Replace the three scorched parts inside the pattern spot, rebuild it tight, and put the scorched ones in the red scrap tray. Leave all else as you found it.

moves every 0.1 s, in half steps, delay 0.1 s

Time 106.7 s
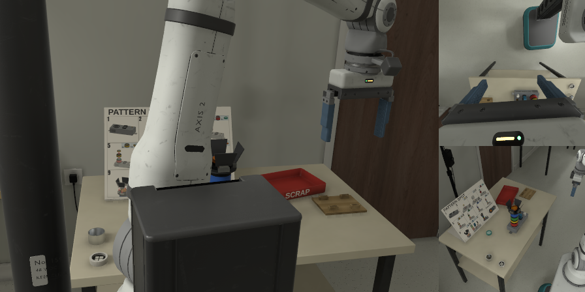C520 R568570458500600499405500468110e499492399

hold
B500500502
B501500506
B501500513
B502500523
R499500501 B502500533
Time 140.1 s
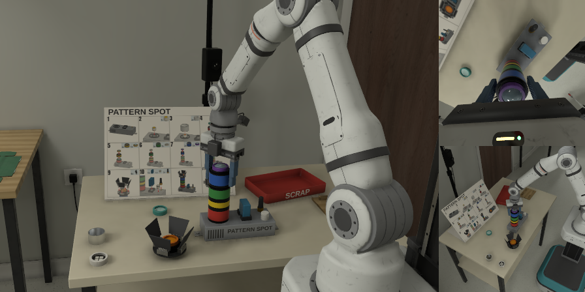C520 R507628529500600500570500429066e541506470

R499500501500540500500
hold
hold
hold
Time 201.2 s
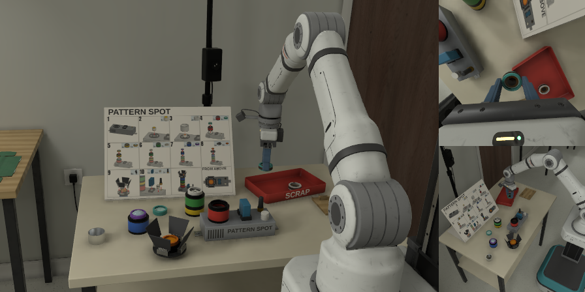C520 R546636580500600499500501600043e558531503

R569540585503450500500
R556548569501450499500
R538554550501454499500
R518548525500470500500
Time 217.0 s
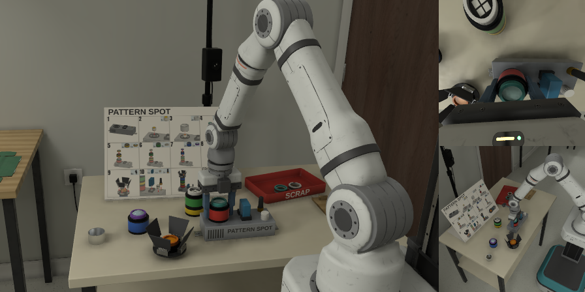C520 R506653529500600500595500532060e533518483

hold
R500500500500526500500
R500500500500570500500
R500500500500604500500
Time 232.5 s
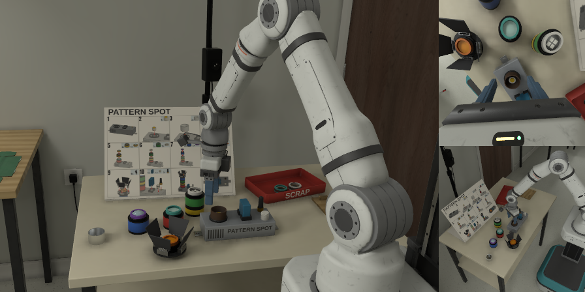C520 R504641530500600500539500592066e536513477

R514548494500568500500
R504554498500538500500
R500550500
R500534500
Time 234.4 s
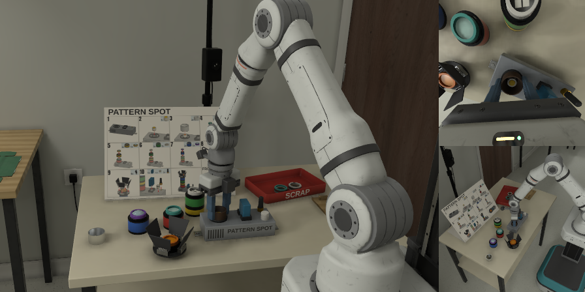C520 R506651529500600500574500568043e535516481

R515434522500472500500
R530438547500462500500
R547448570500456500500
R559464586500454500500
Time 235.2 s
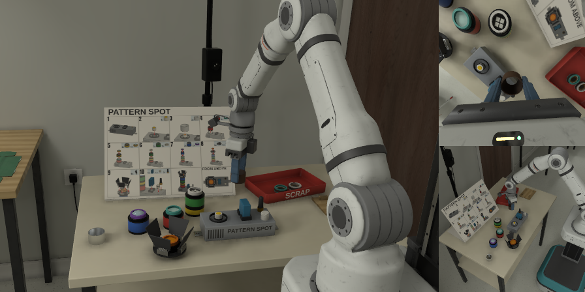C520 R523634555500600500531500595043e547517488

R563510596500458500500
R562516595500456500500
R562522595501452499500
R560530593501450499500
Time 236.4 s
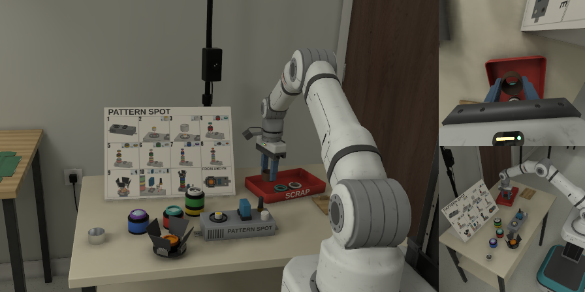C520 R547651592500600499456501590043e557546512

hold
hold
R494510497
R491522495501500501500
R491538495
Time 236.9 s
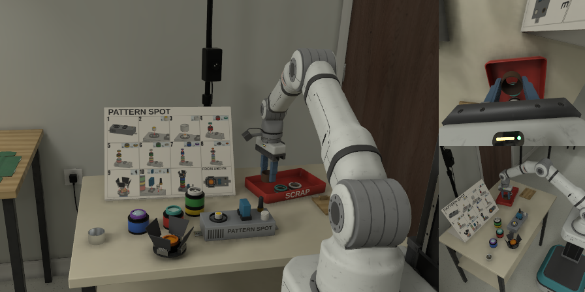C520 R546653591500600500456500590043e556547513

R497546497
R500546500
R500536500
R500524500
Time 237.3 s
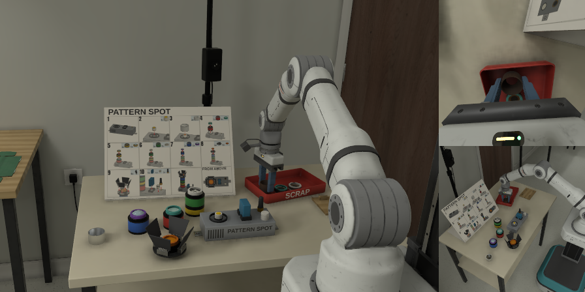C520 R546662591500600500456500590043e556551515

R500514500
R500508500
hold
hold
R500502500500500500519
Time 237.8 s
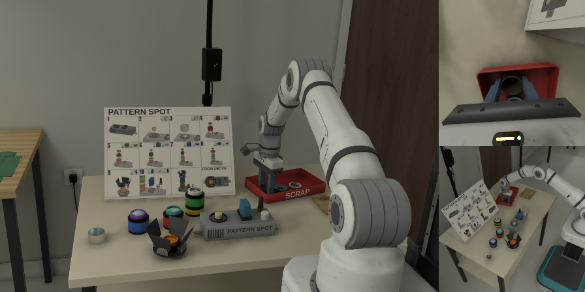C520 R546664591500600500456500590043e556552515

hold
hold
hold
hold
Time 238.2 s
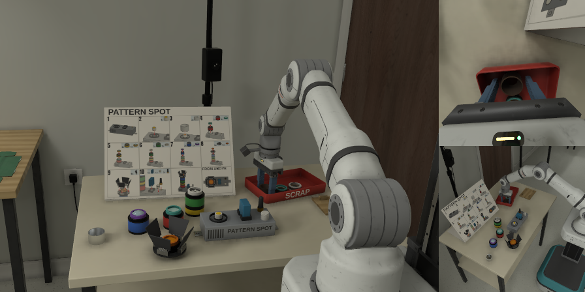C520 R546664591500600500456500590062e556553515

hold
R500486500
R500460500
R499436499
R497424497500504500500
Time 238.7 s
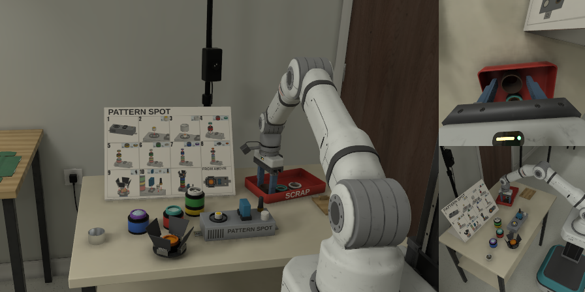C520 R546659591500600500456500590062e556548513

R480426486500506500500
R454432470500508500500
R427442452499506499500
R408454440499504499500
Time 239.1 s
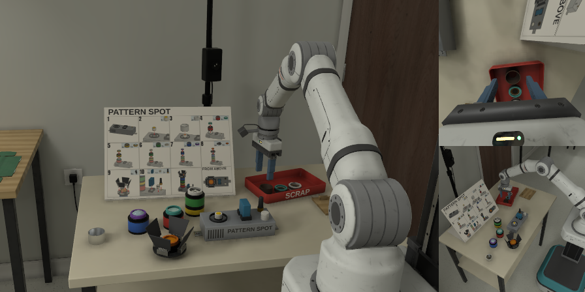C520 R540645587500600500460499592062e552537507

R398466433
R392474431500498500500
R391480429
R391486429499496501500
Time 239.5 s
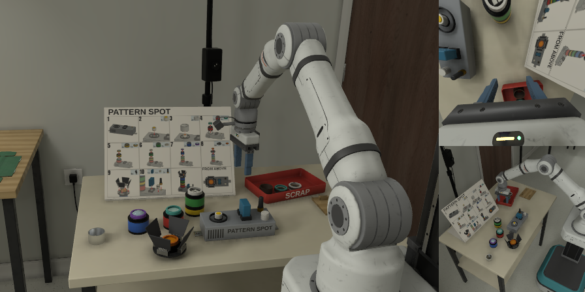C520 R519638573500600500460500592062e542528497

R391488429499494501500
R391490429500494500500
R391492429500494500500
R391496429499494501500
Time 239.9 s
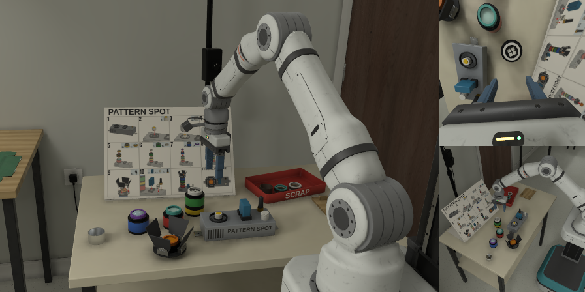C520 R497636559501600501457500590062e531525489

R391498429499492501500
R391500429499492501500
R391504429500494500500
R391506429500494500500
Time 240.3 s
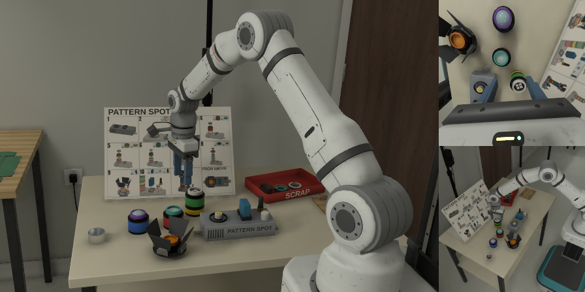C520 R474635544500600500452500588062e520525482

R391510429
R392514428499496501500
R392518431499496501500
R394522432
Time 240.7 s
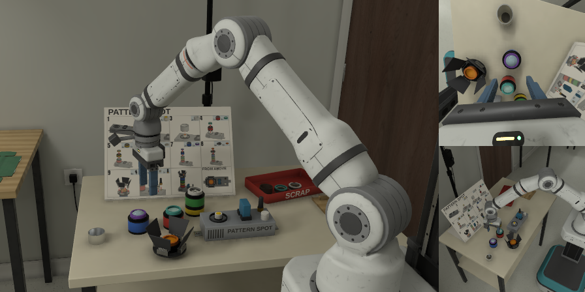C520 R452638529500600500450500586062e508530476

R396528432
R404538436501502501500
R422548448501504501500
R448558467499508501500
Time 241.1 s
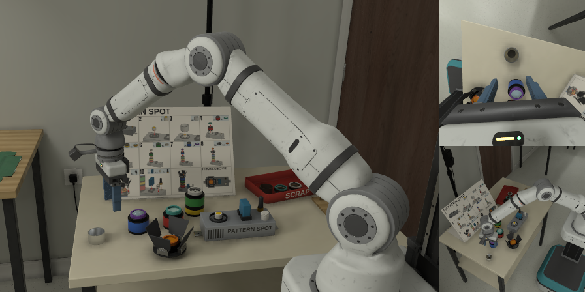C520 R432644515501600501450500586062e496539470

R474556484499508501500
R491548495
R499532499
R500516500
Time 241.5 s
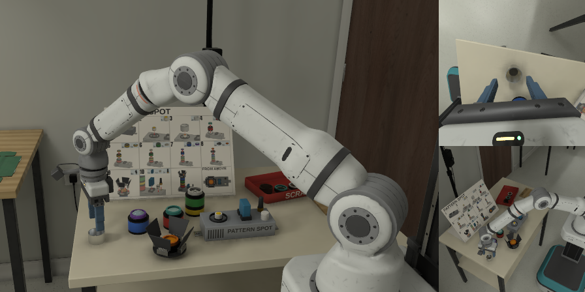C520 R427655512500600500453500588062e492546471

hold
hold
hold
R497516506
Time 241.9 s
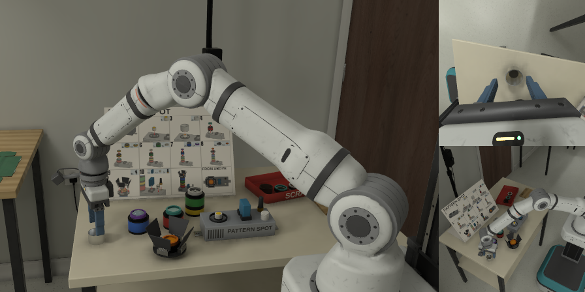C520 R427656512500600500453500588062e492546471

R495532509
R494544506
R496538502
R500524500
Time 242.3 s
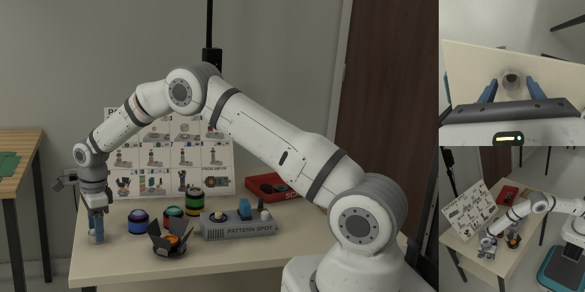C520 R426664513500600500453500588062e490552472

hold
hold
R500500500
R500500500500500500479
hold
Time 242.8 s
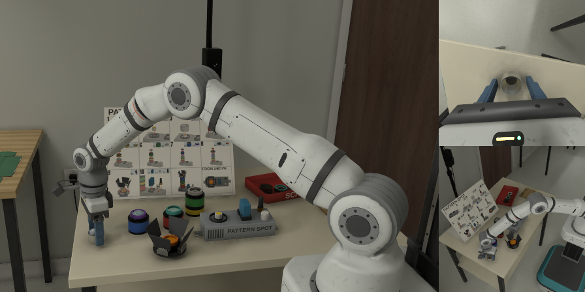C520 R425665513500600500453500588062e490552473

hold
hold
hold
hold
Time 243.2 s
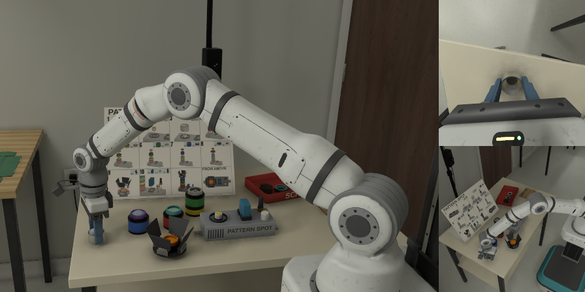C520 R426665513500600500453500588043e490552473

R501496499
R503476500500504500500
R511450503500510500500
R537430508500522500500
R564424511500532500500
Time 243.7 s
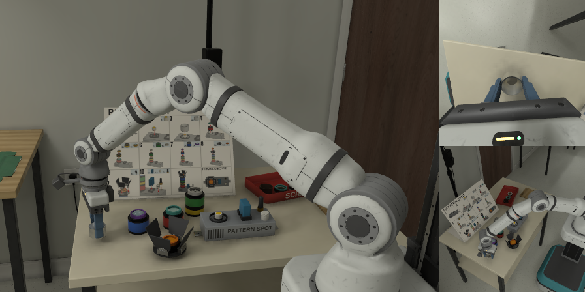C520 R428657514500600500460500592043e493545472

R587430516500540500500
R599440517500542500500
R608452520499542499500
R609460521499542499500
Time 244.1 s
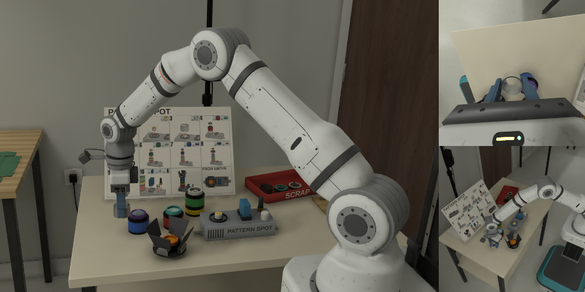C520 R448644518500600500488500599043e506528472

R612468521500544500500
R614472520500546500500
R615478521499548499500
R615484521499548499500
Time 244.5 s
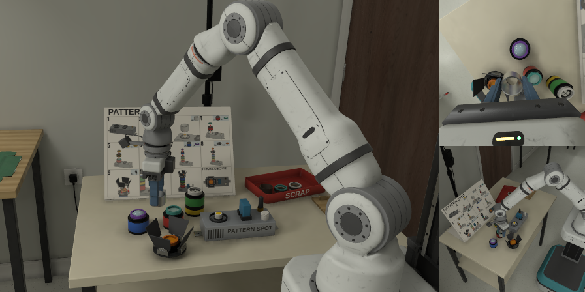C520 R471638522499600500520500598043e520517472

R615494521500550497500
R615500521501552499500
R612514521500552500500
R604526521500552500500
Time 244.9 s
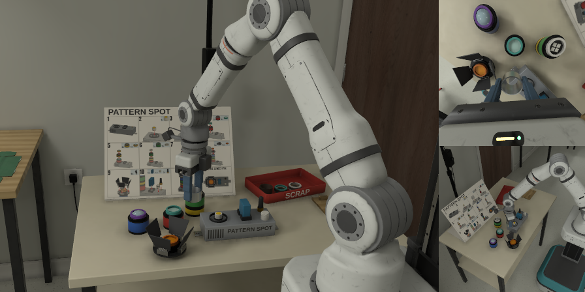C520 R494638526499600500554500584043e532512474

R580544515499546499500
R550554509500534497500
R523552505501518499500
R507540501501506499500
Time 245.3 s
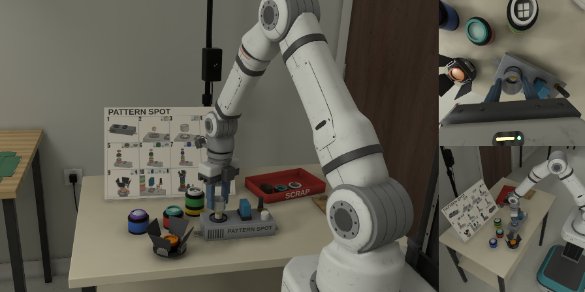C520 R506648529500600500573500568043e535515480

R500520500
R497506500500500500500
R500500500
hold
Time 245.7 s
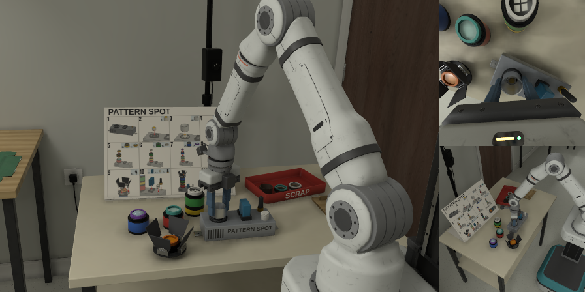C520 R506651529500600500574500567043e534516481

hold
hold
R499506501
R499512501
R497516500
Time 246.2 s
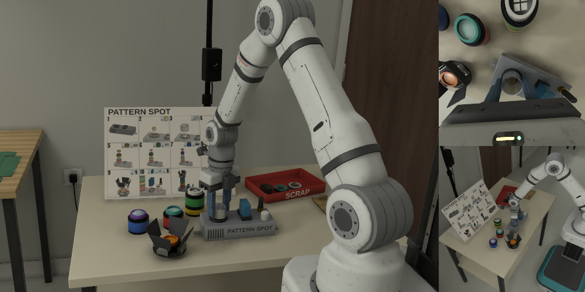C520 R506652529500600500574500567043e534517482

R499512499
R500506500
hold
hold
R500502500500500500527
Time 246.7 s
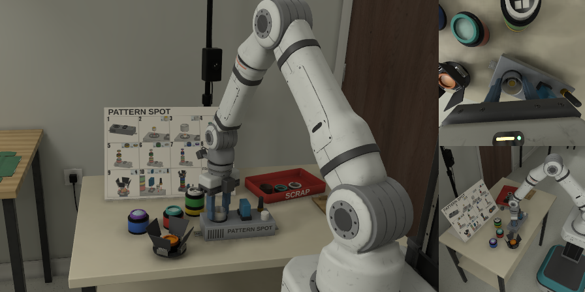C520 R506653529500600500574500567043e533518483

hold
hold
hold
hold
hold
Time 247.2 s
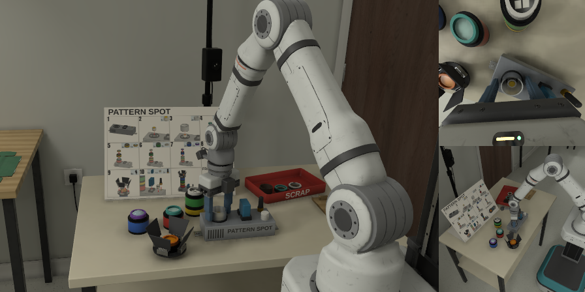C520 R506654529500600500574500567067e533518483

hold
hold
R500486500
R500462500
R497446500500474500500
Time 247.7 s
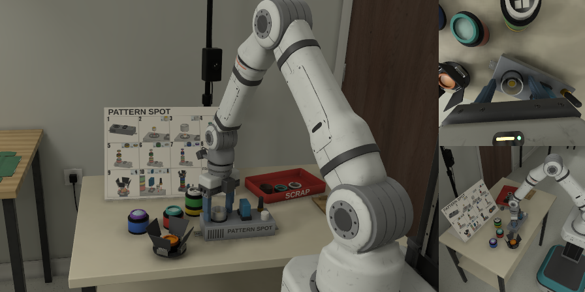C520 R506652529500600500574500567070e534517481

R490450502500432500500
R479462505500398500500
R470472508500386500500
R466476509500382500500
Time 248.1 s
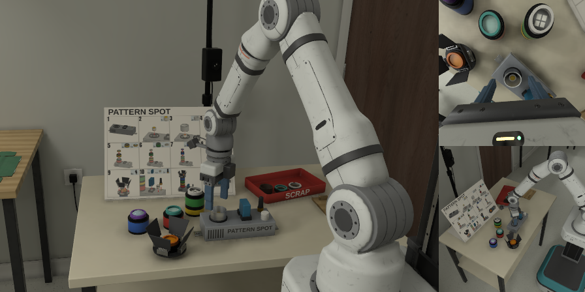C520 R503643529500600500531500595070e535513477

R463482509500382500500
R459486511501382499500
R458490510501382499500
R458492510500382500500
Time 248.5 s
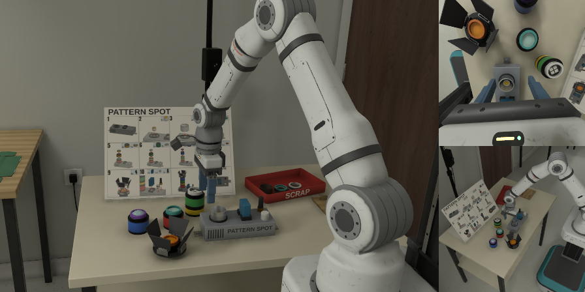C520 R496639532500600500451500587070e531514477

R458494510500382500500
R456496511500382500500
R456500511500382500500
R459504511500382500500
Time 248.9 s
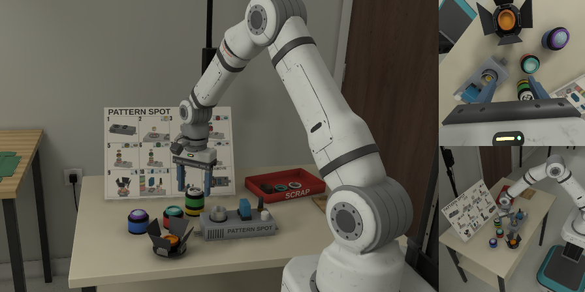C520 R487638534500600500402500522070e527517478

R461506510500382500500
R462510508500382500500
R463514509500382500500
R470522508500388500500
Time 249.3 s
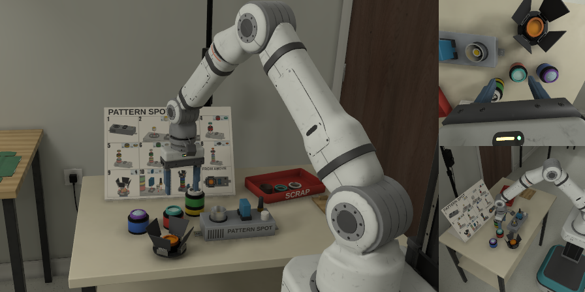C520 R479640535500600500419500442070e522522480

R480532506500398500500
R489540503501424501500
R496542502501460501500
R497534500
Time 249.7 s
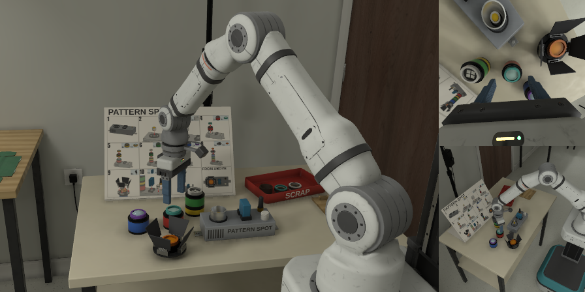C520 R475647537500600500469500405070e519527483

R500516500
R500504500
hold
hold
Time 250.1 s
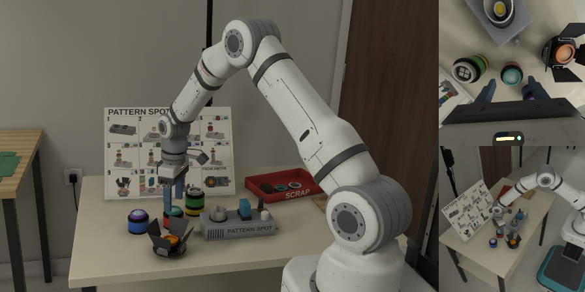C520 R475650537500600500470500405070e518528484

R500520500
R500542500
R500558500
R499558501
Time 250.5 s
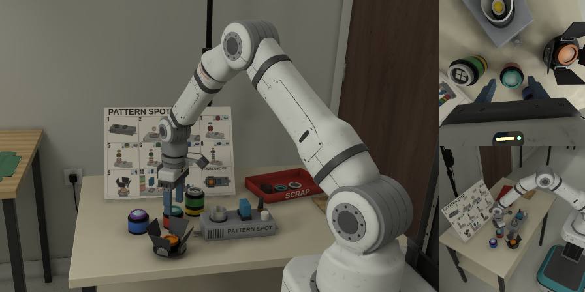C520 R475655537500600500470500405070e516532486

R500548500
R500536500
R500520500
hold
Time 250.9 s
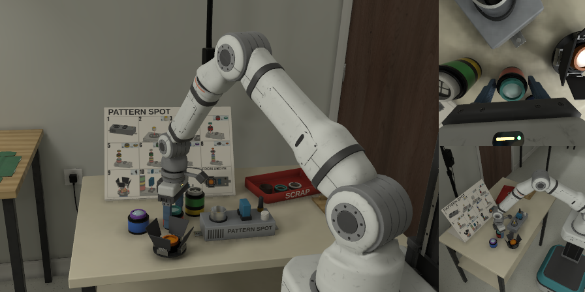C520 R475665537500600500470500405070e514537489

hold
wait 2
R500498500500500500460
R500498500500500500460
R500500500500500500460
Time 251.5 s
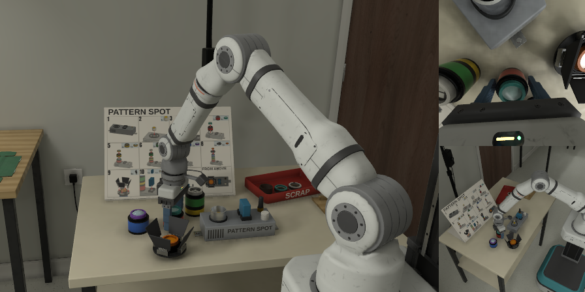C520 R475665537500600500470500405067e514537488

R500500500500500500460
R500500500500500500490
R500500500500500500490
R500496500500498500490
R503474500500486500500
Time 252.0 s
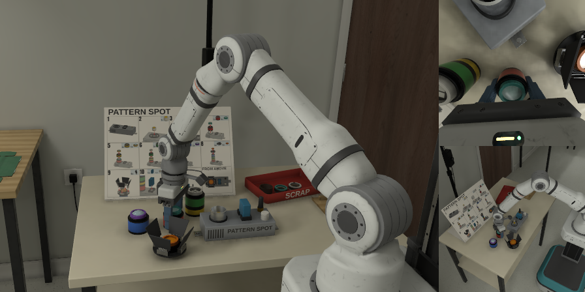C520 R475665537500600500470500405058e514537488

R507448498500468500500
R525428494500434500500
R545422488501404499500
R560426486501386499500
